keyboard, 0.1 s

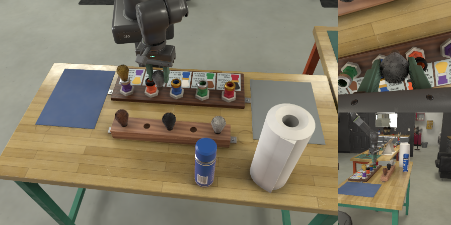R -74 654 690, 0 100 0, -96 0 29, 41. Camera 1566, -5 77 64, 100 6 0

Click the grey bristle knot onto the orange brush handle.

> a11 r1 w14 q2 x8
